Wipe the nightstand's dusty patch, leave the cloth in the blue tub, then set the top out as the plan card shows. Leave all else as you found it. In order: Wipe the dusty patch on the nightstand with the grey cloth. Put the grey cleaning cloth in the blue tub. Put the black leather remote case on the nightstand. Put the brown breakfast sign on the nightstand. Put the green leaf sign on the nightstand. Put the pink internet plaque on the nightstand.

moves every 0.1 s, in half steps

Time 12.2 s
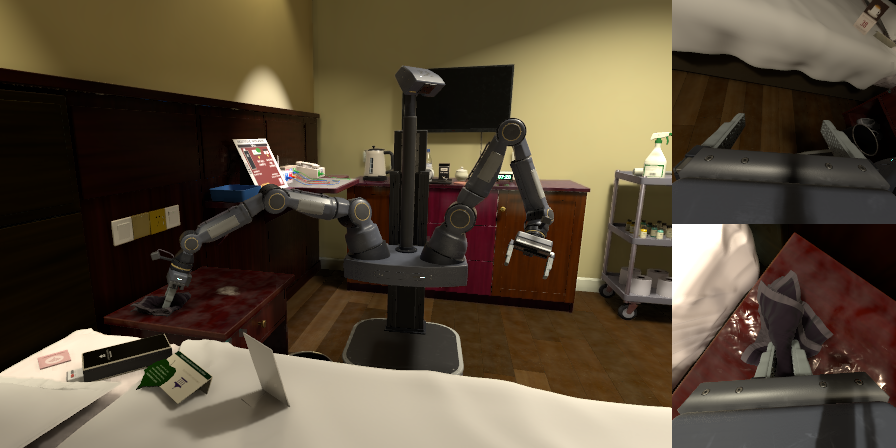C513 R356640574462591482458500591020e444555613 L652610569456563437411474537110e651500618

R502504501500500500490
R502504501500500500492
R504504502501500498492
R503500504501500498493
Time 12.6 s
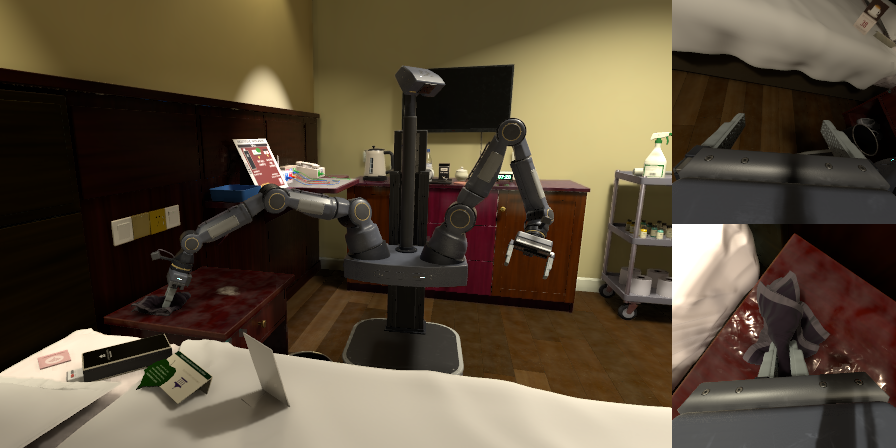C513 R356640574462591482458500591014e444555613 L652610569456563437411474537110e651500618

R503482504501500498493
R507460504500500500493
R526434511500502500500
R550422521501504498500
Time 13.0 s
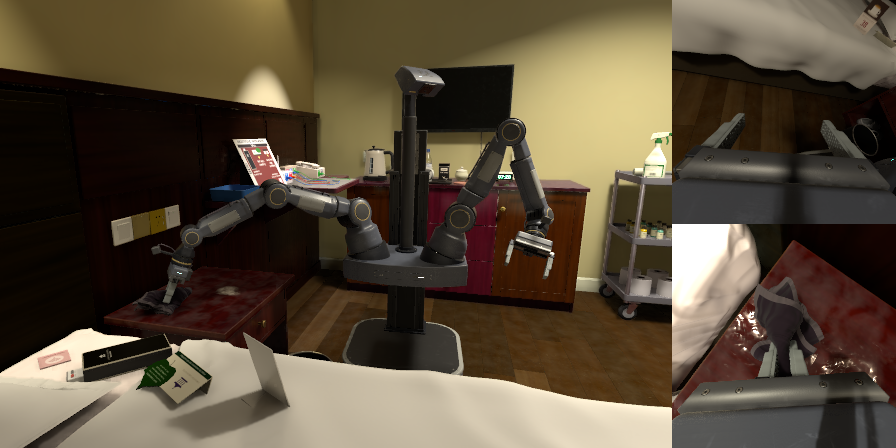C513 R358634575462591483459500591014e446548613 L652610569456563437411474537110e651500618

R579440531503506495500
R601472540504508493500
R612492545504508493500
R612496545503508495500
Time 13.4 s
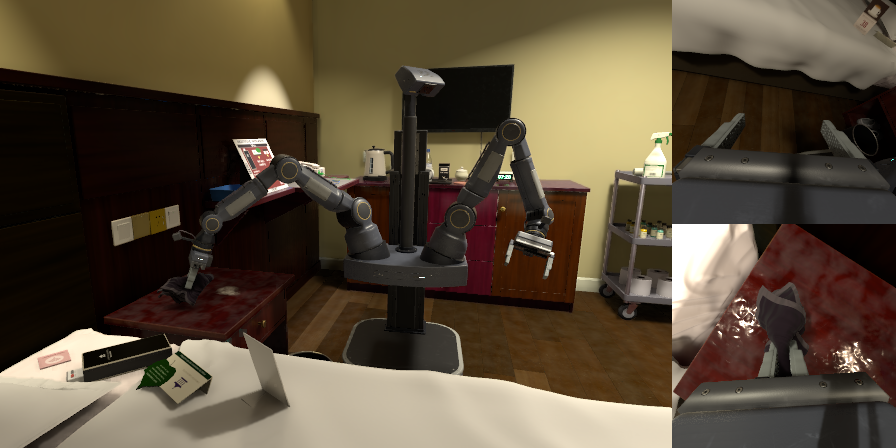C513 R376626582465592486463500593014e457527616 L652610569456563437411474537110e651500618

R612498545501510494500
R612498545502510492500
R612500545504510493500
R604500542504508493500
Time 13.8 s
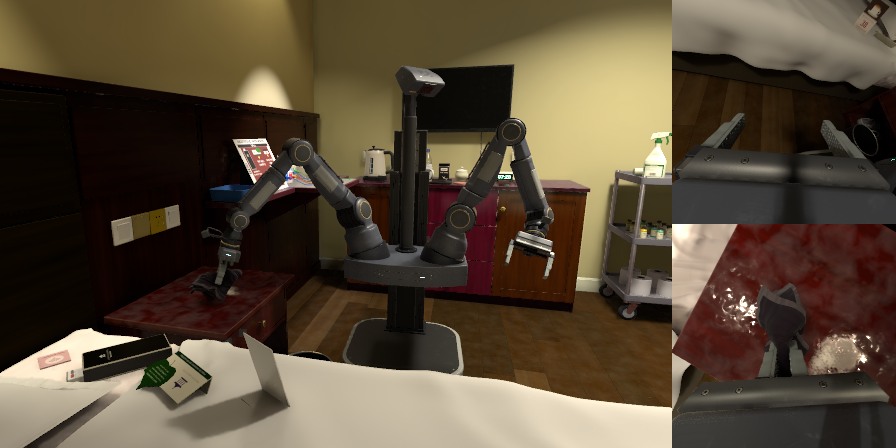C513 R399625591468594489469500595014e468514620 L652610569456563437411474537110e651500618

R582500533503508495500
R555498524
R531498514501504498500
R516500508
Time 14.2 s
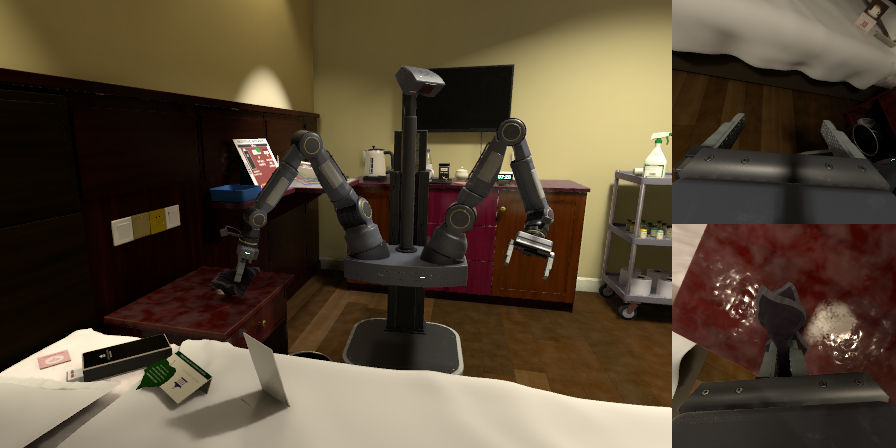C513 R412625596470595492472500596014e474509622 L652610569456563437411474537110e651500618

R505500503
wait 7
R499500502
hold
hold
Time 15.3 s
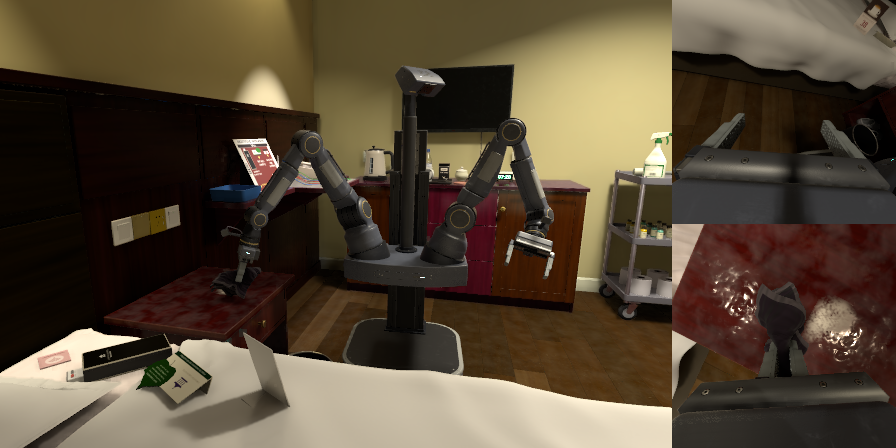C513 R413626596470595492473500596014e474508622 L652610569456563437411474537110e651500618

hold
R498516508
R495534515
R493552523
R491556527
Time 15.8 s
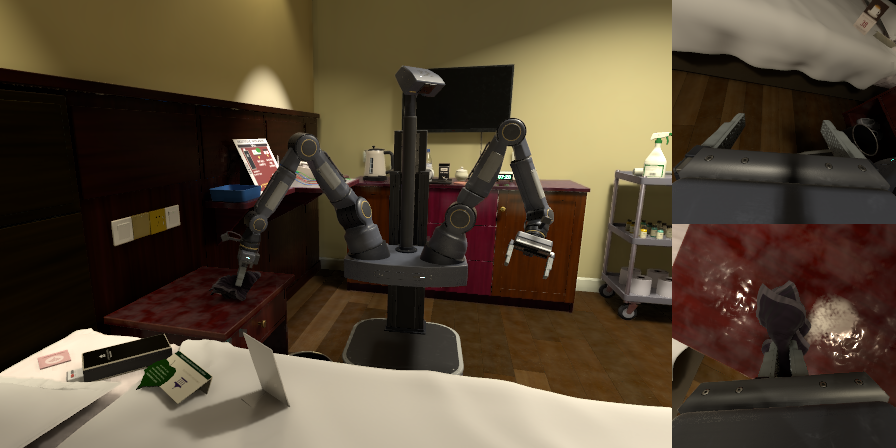C513 R412632599470595492473500596014e470512621 L652610569455563437411474537110e651500618

R487552529
R484540532500502500500
R478522547
R473508567
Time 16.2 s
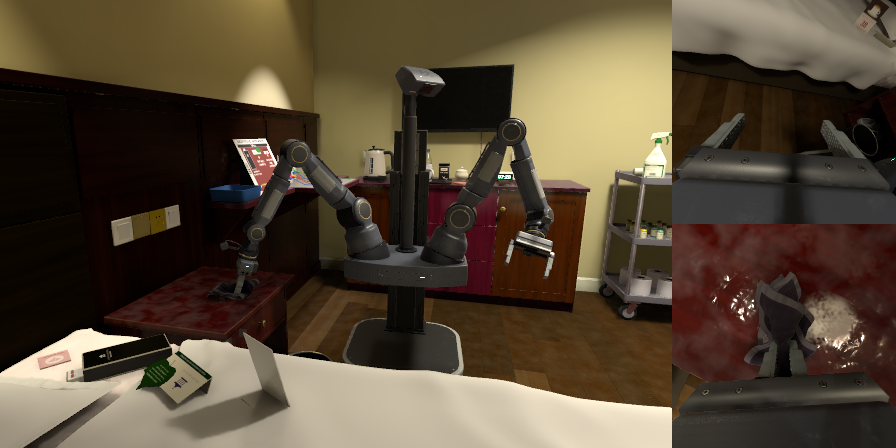C513 R408640606470595492473500596014e463516623 L652610569455563437411474537110e651500618

R466504588
R464504598501500498500
R464504598
R466504588
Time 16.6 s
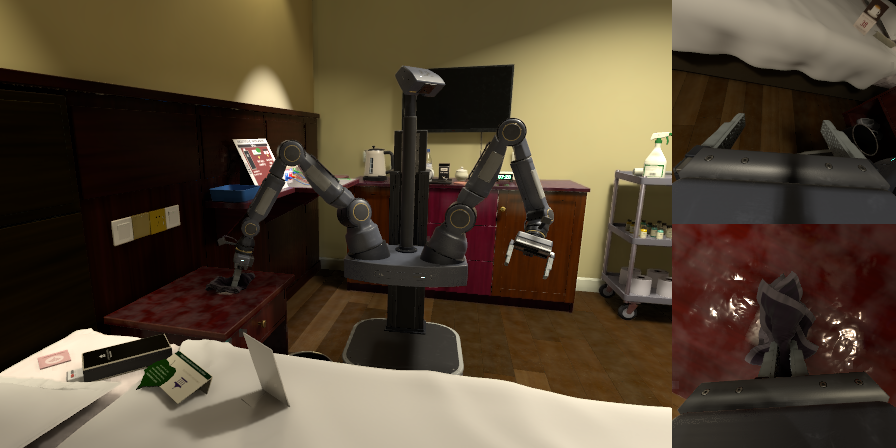C513 R401640623470595491473500596014e457517638 L652610569455563437411474537110e651500618

R472504564
R477504531
R491504482
R505504442
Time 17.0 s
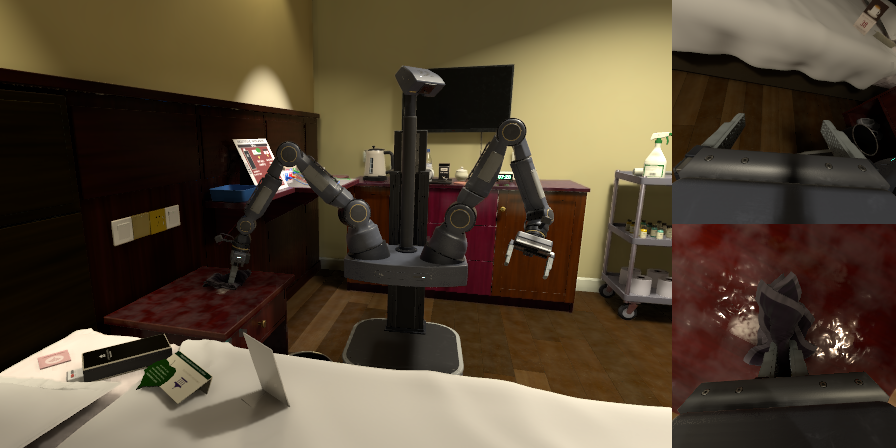C513 R396640630470595492473500596014e455518643 L652610569455563437411474537110e651500618

R513504408
R518504395
R518504397
R516504407
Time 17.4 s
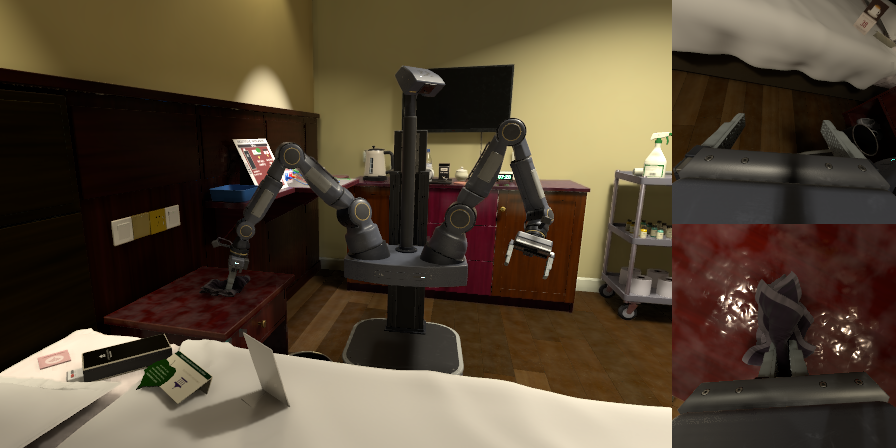C513 R399640611470595492473500596014e458519629 L652610569456563437411474537110e651500618

R507504434
R497504462
R483504512
R474504552
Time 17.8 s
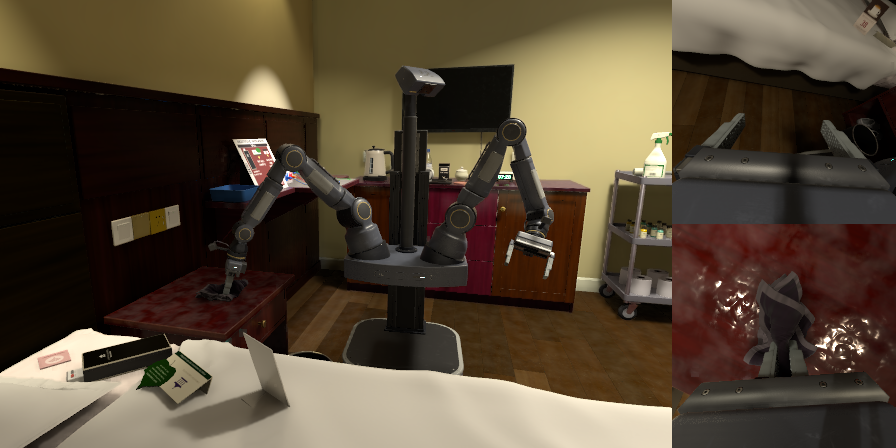C513 R399640603470595492473500596014e459520624 L652610569455563437411474537110e651500618

R466504588
R463504600
R462504602
R462500597
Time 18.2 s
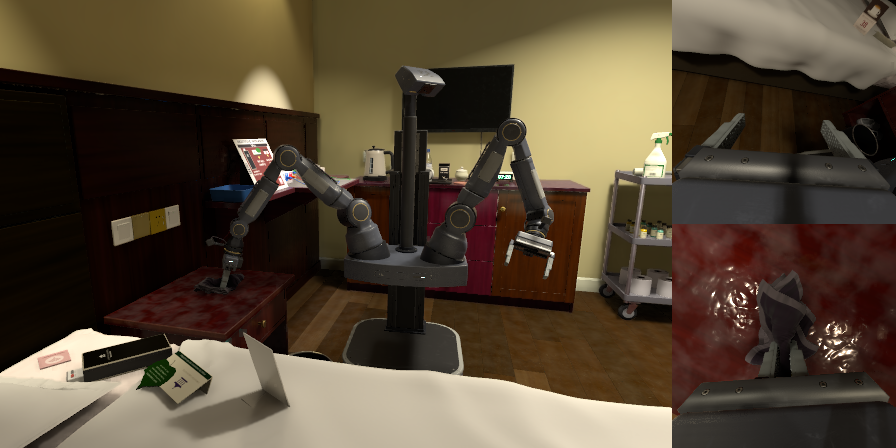C513 R391640621470595491473500596014e454521637 L652610569455563437411474537110e651500618

R467476587
R474448570
R484414553500504500500
R494396539499510502500
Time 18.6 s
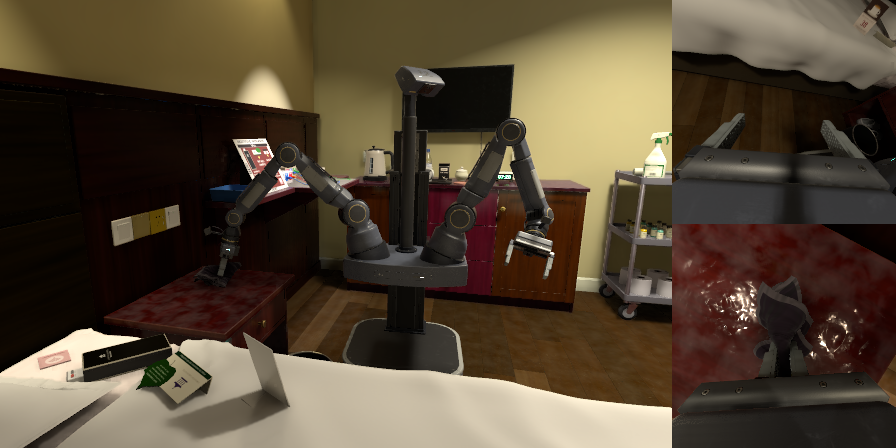C513 R386631636470595492474500597014e456517647 L652610569456563437411474537110e651500618

R502386532499518502500
R508384533499524502500
R510384534497530501500
R511386535496530503500
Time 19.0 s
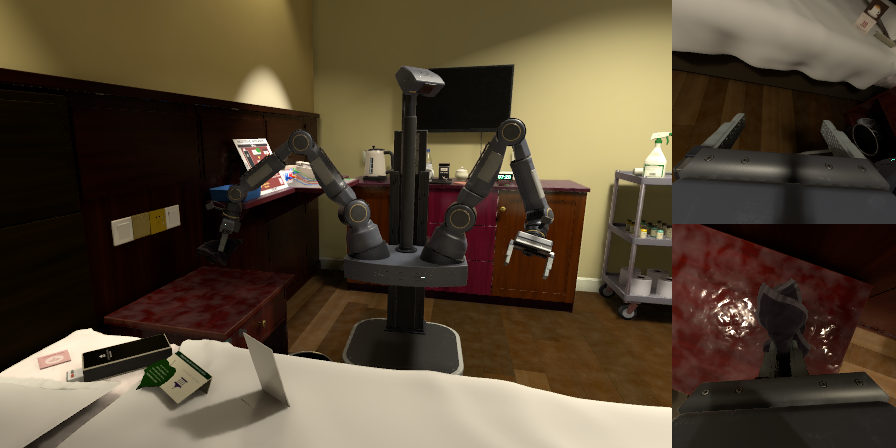C513 R387608643468595495489501599014e469506649 L652610569456563437411474537110e651500618

R510386534496530503500
R510386534497530501500
R509386536499532502500
R510388539499532502500
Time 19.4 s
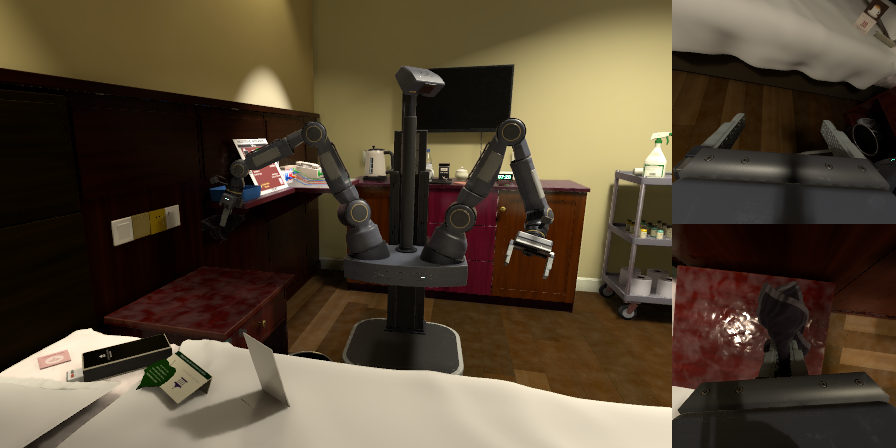C513 R389584650466594501510503599014e481500653 L652610569456563437411474537110e651500618

R510394547498534504500
R507394557496536503500
R504404567496536503500
R501410577498536504500
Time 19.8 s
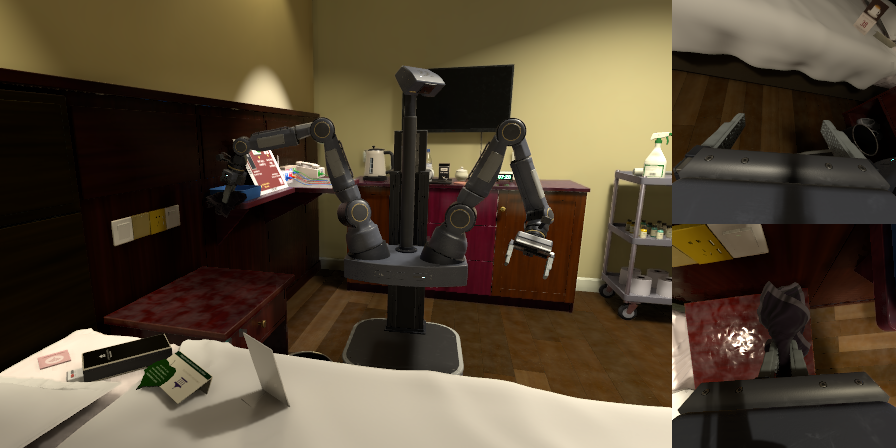C513 R390563660465593507533505594014e488497656 L652610569456563437411474537110e651500618

R499418589498538504500
R499430596498538504500
R497442604498536504500
R494454609500536504500
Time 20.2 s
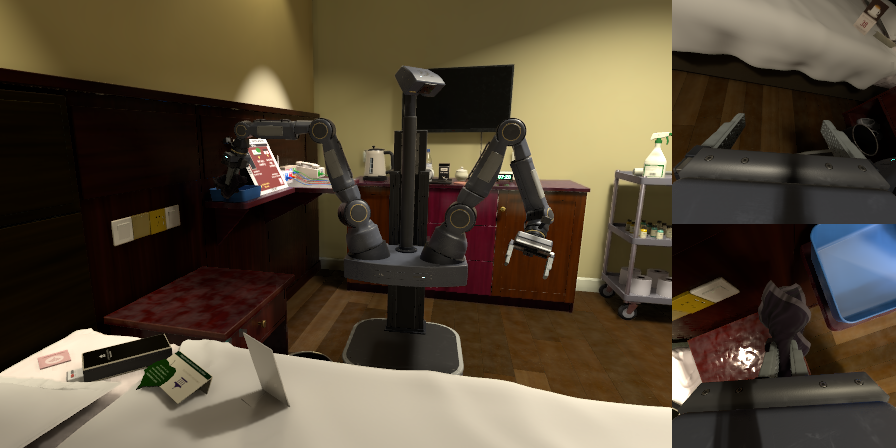C513 R390549679465593514555508583014e486497655 L652610569455563437411474537110e651500618

R493466615500536504500
R491476619501534503500
R490484621499532502500
R489490620500532504500
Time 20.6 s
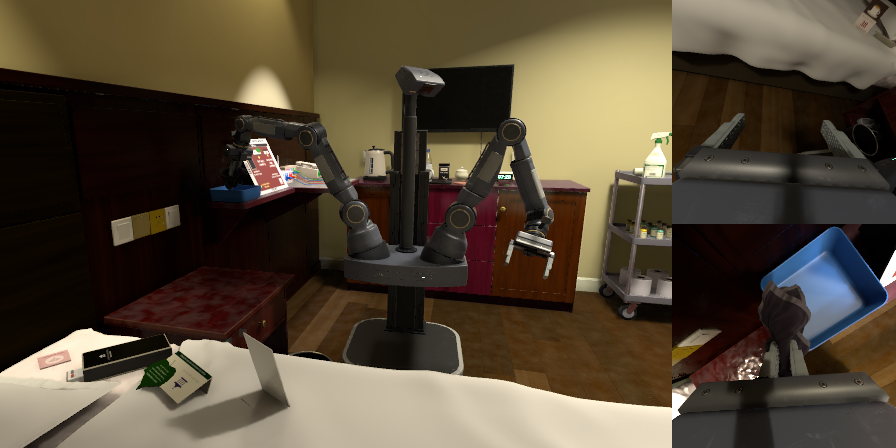C513 R388543703468592521572509568013e475503655 L652610569455563437411474537110e651500618

R488494617500532504500
R490492614500530504500
R492494590501522503500
R496496561501516503500
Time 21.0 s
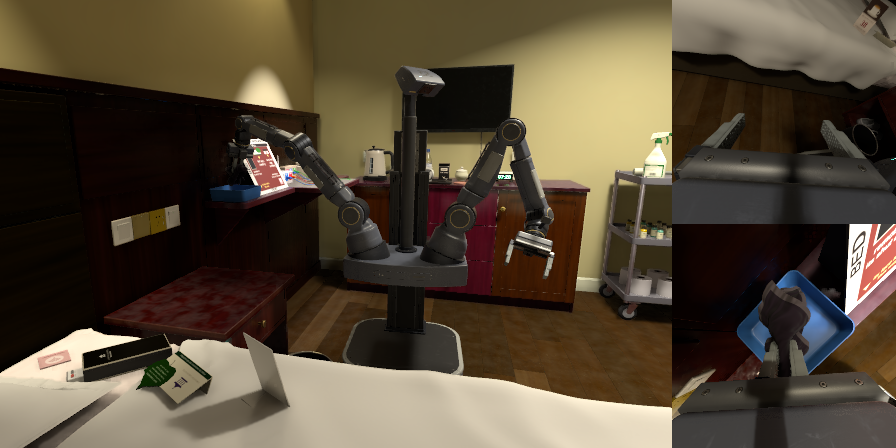C513 R386542725470592527584511553013e462513664 L652609569455563437411474537110e651500618

R497496532
R500498518500506500500
R499498506500504500500
hold
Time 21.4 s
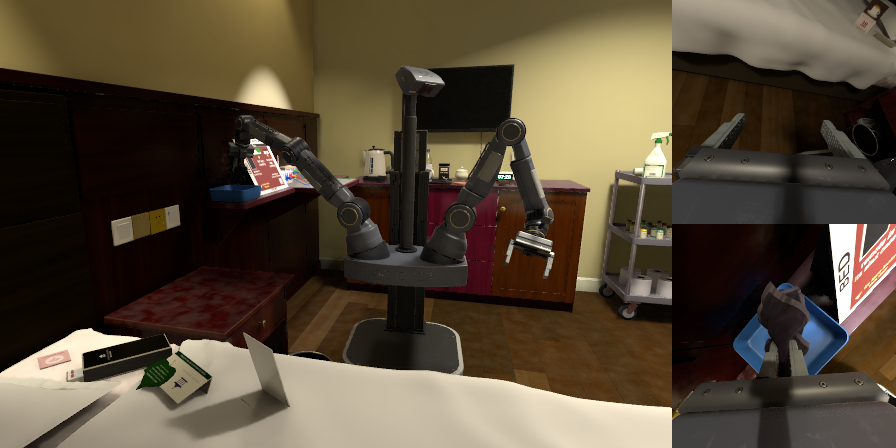C513 R385542730471591528586512550013e460517669 L652609569456563437411474537110e651500618

hold
hold
hold
hold
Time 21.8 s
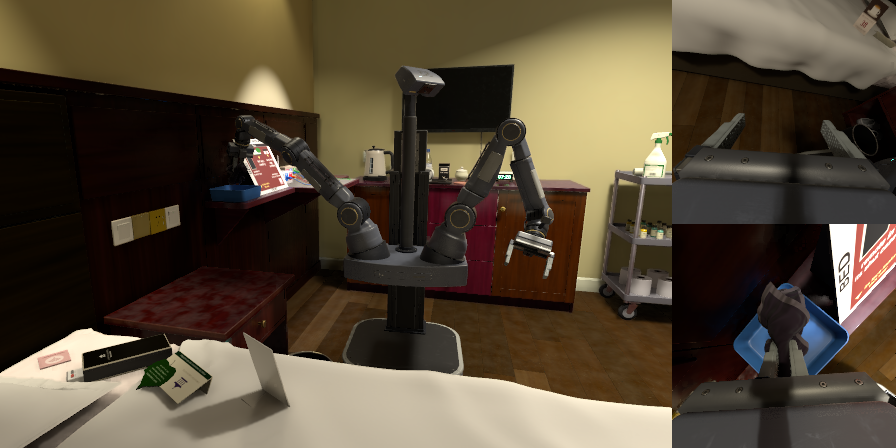C513 R385542730471591528586512550013e460517669 L652609569456563437411474537110e651500618

hold
R503498499
hold
R503498499
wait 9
R501518498
R499542497
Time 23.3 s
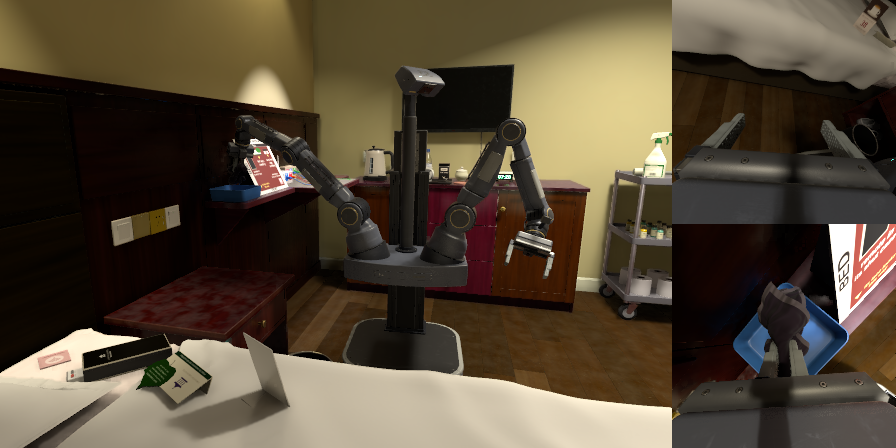C513 R385543730471591528586512550013e460516668 L652609569456563437411474537110e651500618

R498570495
R498584495500504500500
R498586495
R501576498
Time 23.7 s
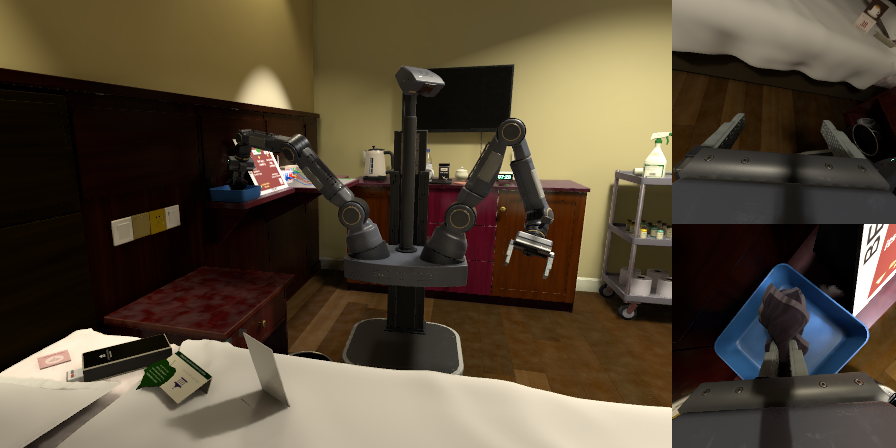C513 R385559729471591529586512549013e461514662 L652610569456563437411474537110e651500618

R502556501500500500500
R500540500
R500520500
hold
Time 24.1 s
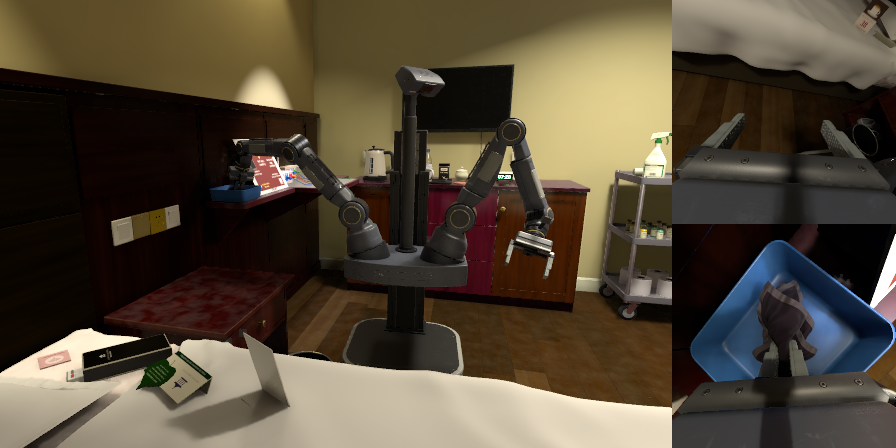C513 R385568729471591529586512549013e461514661 L652610569456563437411474537110e651500618

hold
R500502500
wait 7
R500502500500500500540
R500502500500500500540
R500502500500502500540
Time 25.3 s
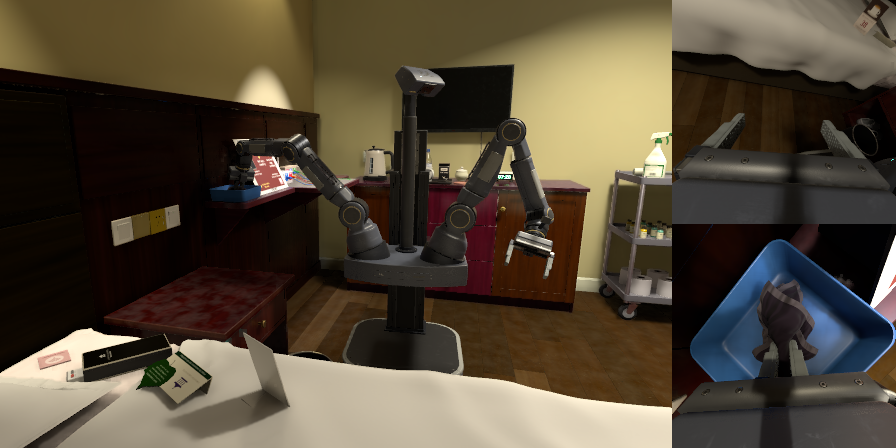C513 R385568729471591529586512550023e461514661 L652610569456563437411474537110e651500618

R502502501500502500540
R500500500500500500540
R500498500500500500529
hold
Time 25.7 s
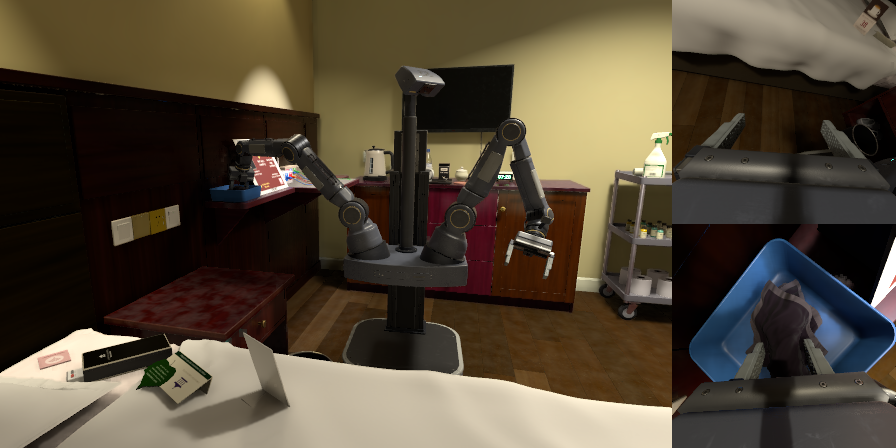C513 R385568729471591529586512549063e461514661 L652610569456563437411474537110e651500618

hold
hold
hold
R503492499
R507474495
